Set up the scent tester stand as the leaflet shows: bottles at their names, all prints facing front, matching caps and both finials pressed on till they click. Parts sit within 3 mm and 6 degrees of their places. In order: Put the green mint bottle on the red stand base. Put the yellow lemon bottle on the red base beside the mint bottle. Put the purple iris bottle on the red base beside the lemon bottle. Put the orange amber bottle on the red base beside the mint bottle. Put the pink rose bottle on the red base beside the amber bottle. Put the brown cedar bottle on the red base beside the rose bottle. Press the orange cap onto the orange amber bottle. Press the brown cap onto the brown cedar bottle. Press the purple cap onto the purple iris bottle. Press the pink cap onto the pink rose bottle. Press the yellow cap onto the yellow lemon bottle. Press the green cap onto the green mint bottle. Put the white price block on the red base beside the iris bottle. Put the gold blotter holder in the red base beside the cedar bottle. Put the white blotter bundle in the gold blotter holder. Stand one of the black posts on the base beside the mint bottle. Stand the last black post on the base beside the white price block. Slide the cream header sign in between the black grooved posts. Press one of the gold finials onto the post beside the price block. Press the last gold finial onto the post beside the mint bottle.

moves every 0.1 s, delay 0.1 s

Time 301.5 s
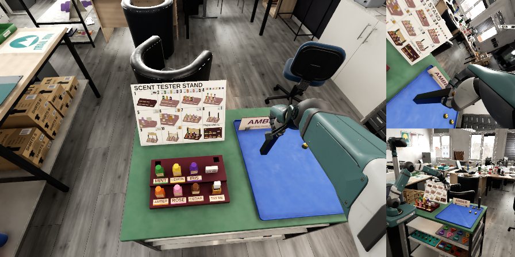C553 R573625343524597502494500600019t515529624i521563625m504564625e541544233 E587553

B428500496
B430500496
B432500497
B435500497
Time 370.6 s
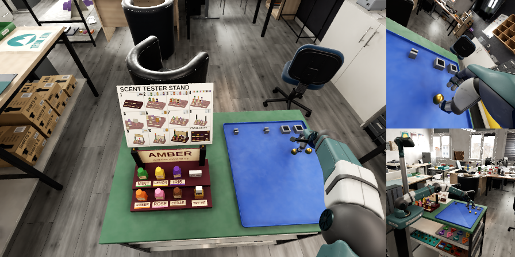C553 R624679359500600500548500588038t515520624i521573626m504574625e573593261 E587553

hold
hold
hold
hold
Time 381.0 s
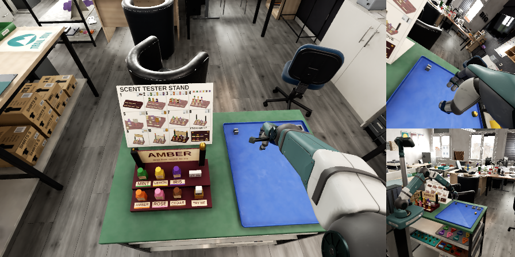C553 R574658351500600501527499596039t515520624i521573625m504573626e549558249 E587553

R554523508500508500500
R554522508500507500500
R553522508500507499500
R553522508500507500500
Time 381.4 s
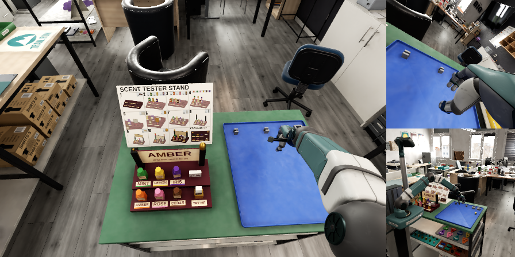C553 R596667354500600500538500593039t515520624i521573625m504573626e559569255 E587553

R553522509500506500500
R552522508500506499500
R543518506500505499500
R532513505501504500500
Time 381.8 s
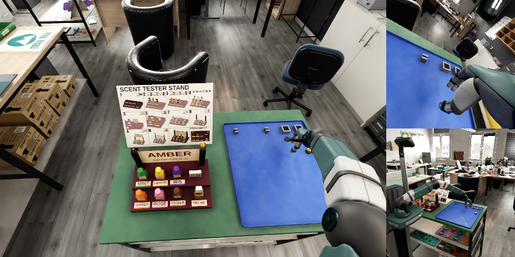C553 R619677358499600499547501588039t515520624i521573625m504573626e571589260 E587553

R517506503
hold
hold
R501500499
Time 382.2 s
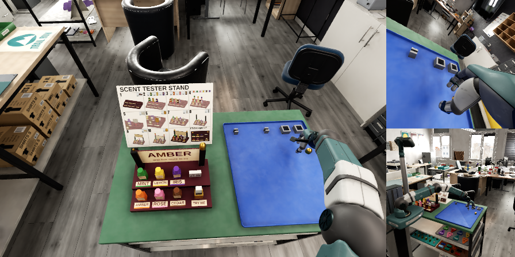C553 R623679359500600500549501587039t515520624i521573625m504573626e573593261 E587553

B501500500
B510500500
R500499500 B524500500
B538500500
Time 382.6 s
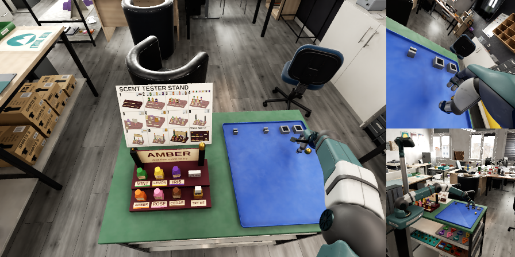C553 R624679359500600500549500587039t515520624i521573625m504573626e574593261 E587553

B541500500
R500500500500500500500 B534500500
B518500500
hold
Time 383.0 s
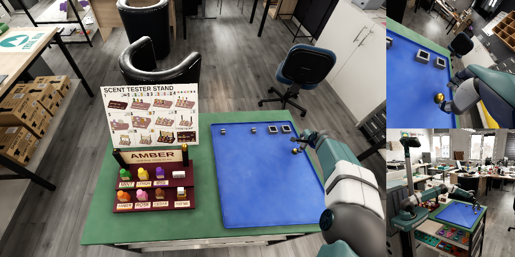C553 R623679359500600500549500587039t515520624i521573625m504573626e571593260 E587553

hold
hold
hold
hold
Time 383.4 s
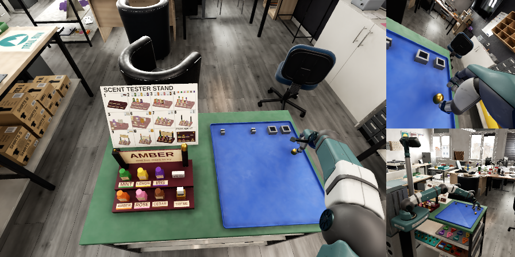C553 R624679359500600500549500587039t515520624i521573625m504573626e573593260 E587553

hold
hold
hold
R499510500
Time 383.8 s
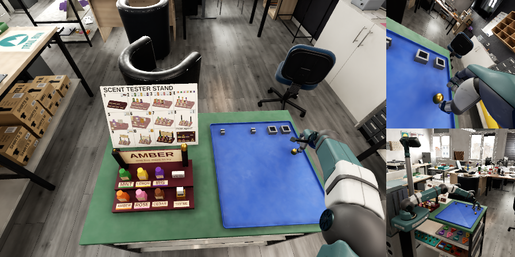C553 R624679359500600500549500587039t515520624i521573625m504573626e573593260 E587553

R498520500
R499525500
R500522500
R500514499
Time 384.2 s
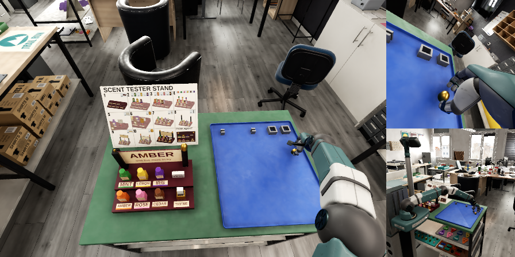C553 R623688359500600500549501587039t515520624i521573625m504573626e574599262 E587553

hold
hold
hold
Rt500511500i500488500m501487500
hold
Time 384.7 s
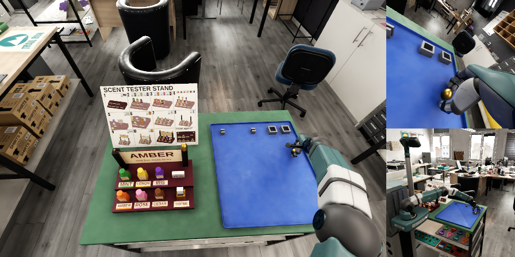C553 R623689359500600500549500587038t515520624i521573625m504573626e574600262 E587553

Rt500511500i500488499m500488499
Rt500503500i500498499m500497499
Rt501510497i500493497m500497498
Rt502522492i500486495m500494497
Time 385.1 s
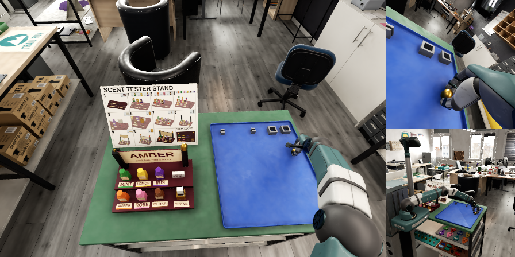C553 R623689359500600500549500587019t515528625i521563625m504562625e574600262 E587553

Rt503530488i499480493m500491496
Rt503528489
R497494499t503527489i499478492m501490496
R492484498500499500500
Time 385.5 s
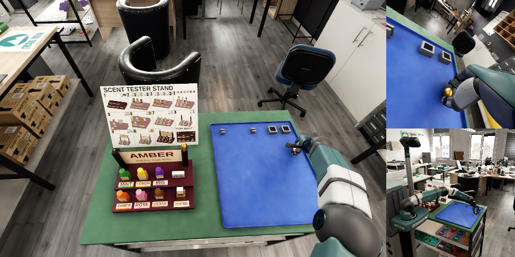C553 R623689359500600500549500587016t515531623i521563625m504561625e574600262 E587553

R480476497500497500500
R464475494500495500500
R453477492500494500500
R450478491500494500500
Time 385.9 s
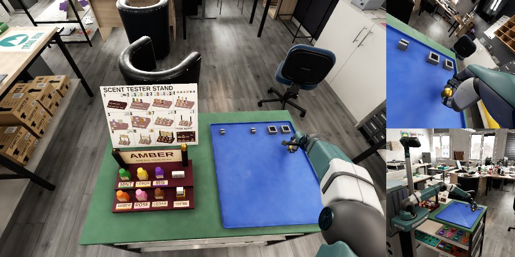C553 R610679357500600500543499590016t514531623i524562625m504561625e567583260 E587553

R449479492499493501500t506527489m500490496
R449479492499493501500
R448478492499493500500
R448478492499493500500
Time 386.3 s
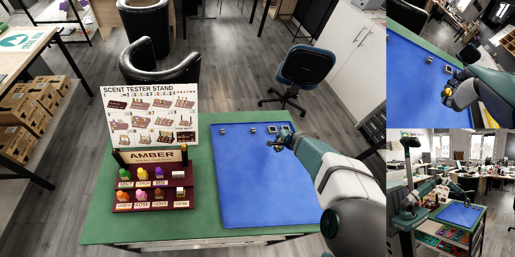C553 R592671354500600500536500593015t515531623i524562626m504560625e560572257 E587553

R448478492499492500500
R448479492499492501500
R448479493500492501500i496478491
R448479492500492501500
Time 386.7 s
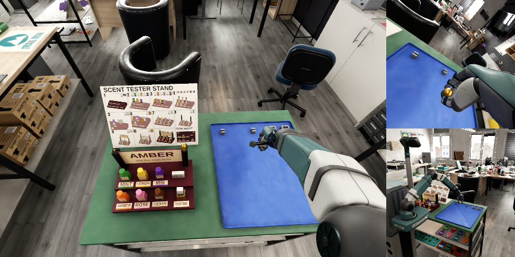C553 R569661350500600500523500597015t515531623i523562626m504560625e548559250 E587553

R448478492500492500500
R448478492499491500500
R448479492499491500500
R447479492499491501500
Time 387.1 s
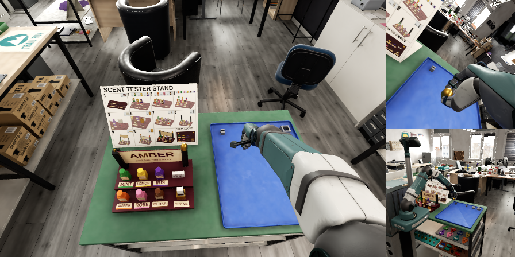C553 R551654347501600500513500599016t516530624i521563626m504560625e542553246 E587553

R447478492500492501500
R448479492500491501500
R448479492500491500500
R448479492499491500500
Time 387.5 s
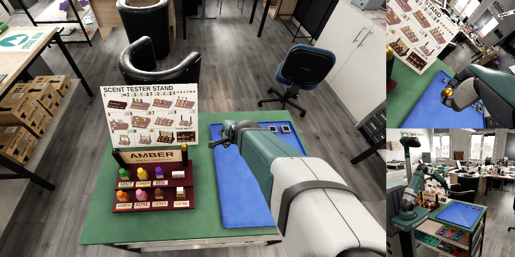C553 R530645344500600500500500600016t516530624i521563626m504560625e534547240 E587553

R448479491499491500500
R448479491500490500500
R453483492500491500500
R461489494500493501500
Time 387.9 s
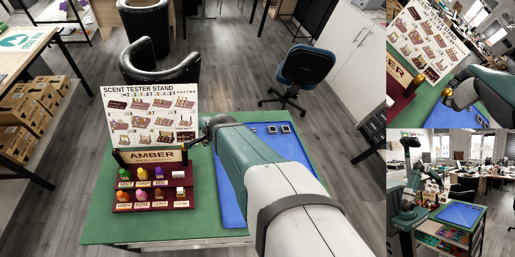C553 R507636340501600500485500599016t516530624i521563626m504560625e527544234 E587553

R474495496500496501500
R487498498
hold
hold
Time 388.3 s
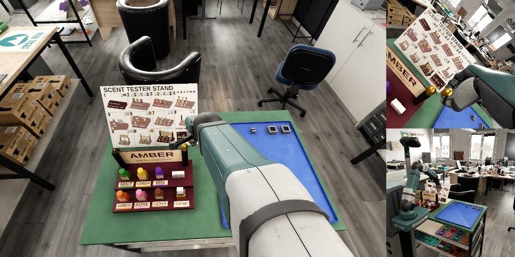C553 R500634339500600500481500598016t516530624i521563626m504560625e524543233 E587553

hold
B497500500
B489500500
B477500500
Rt502528489i499477490m501493497 B464500500
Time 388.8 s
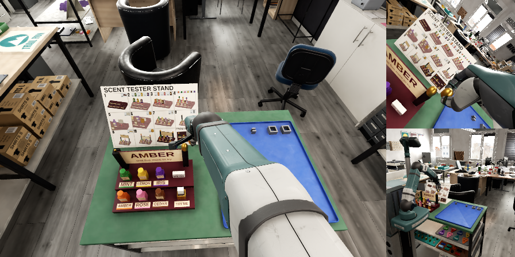C553 R500634339500600500481500598016t516530624i521563626m504560625e524544233 E587553

B453500500
B444500500
B438500500
B434500501
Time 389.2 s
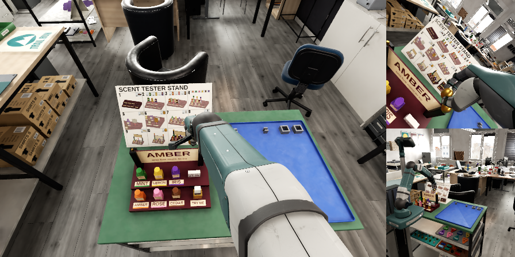C553 R500634339500600500481500598015t514531623i525561625m505561625e524544233 E587553

Rt506527489i495478490m500490496 B433500501
B434500500
B437500500
B443500500
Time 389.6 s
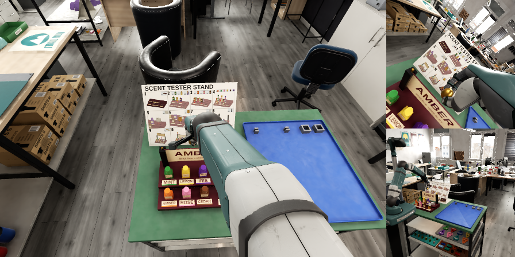C553 R500634339500600500481500598016t514530624i523562625m504560625e521543233 E587553

B452500500
Rt506528489m501492497 B463500500
B474500500
B487500500
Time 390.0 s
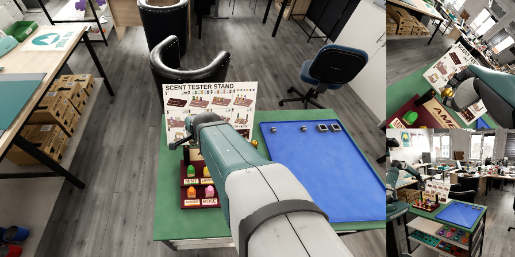C553 R501634339500600500481500598016t515530624i523562625m504560625e525543233 E587553

hold
hold
hold
hold
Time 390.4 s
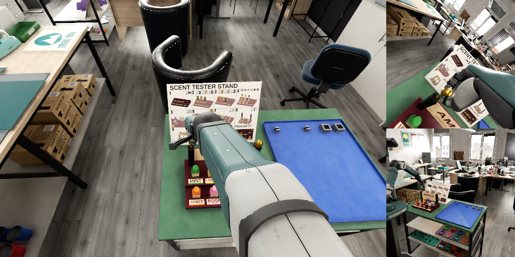C553 R500634339500600500481500598016t516530624i523562625m505560625e524544233 E587553

hold
hold
hold
hold
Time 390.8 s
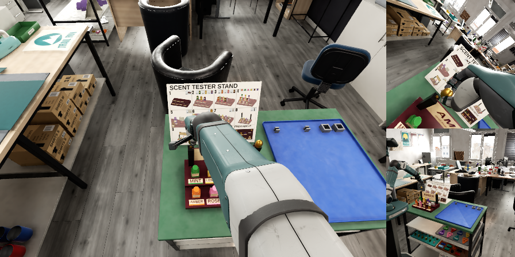C553 R500634339500600500481500598016t516530624i523562625m505560625e524544233 E587553

R498506500503499500500
R497513500505499500500
R497515500504499500500
R498514500
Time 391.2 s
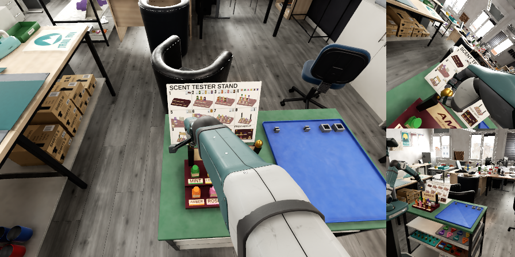C553 R500638339500600504480496598016t516530624i523562625m505560625e524544234 E587553

R499511499
R500508499
hold
R500501500
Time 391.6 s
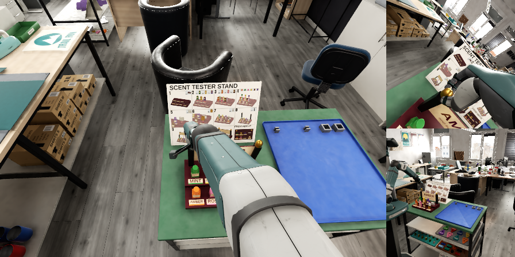C553 R499642339500600505480495598016t516530624i523562625m505560625e524545235 E587553

hold
hold
R500501500
R500503500
R500505500
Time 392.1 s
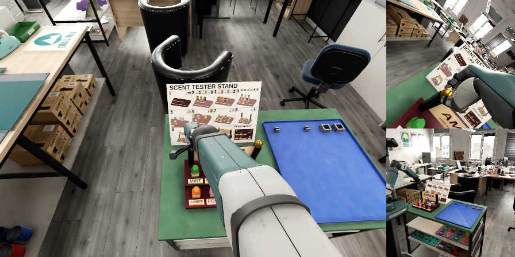C553 R499642339500600505480495598016t516530624i523562625m505560625e524545235 E587553

R500506500
R500506500
hold
hold
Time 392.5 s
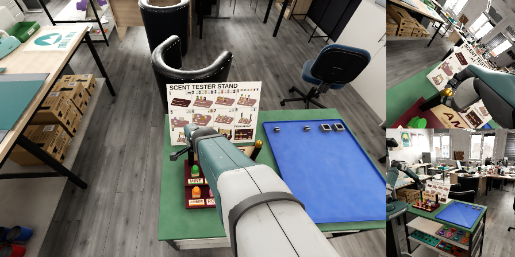C553 R499645339500600505480495598016t516530624i523562625m505560625e524546236 E587553

hold
hold
R500502500
R500505500
R500506499
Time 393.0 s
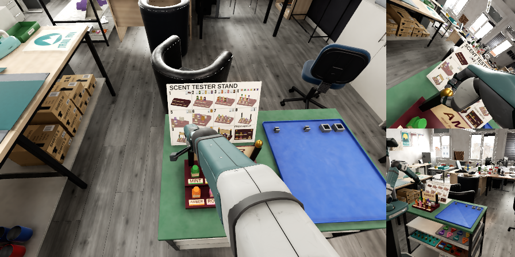C553 R499645340500600505480495598016t516530624i523562625m505560625e523546237 E587553

R500508499
R500510500
R501512500
R501513499
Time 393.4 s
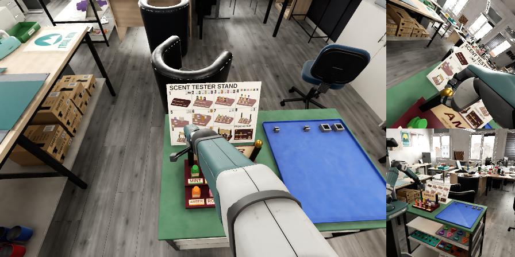C553 R499646340499600506480494598015t516530624i523561625m505559625e523546238 E587553

R501513499t502528489i497480492m499492496
hold
hold
hold
R501509499t503521493i500486495m501495498
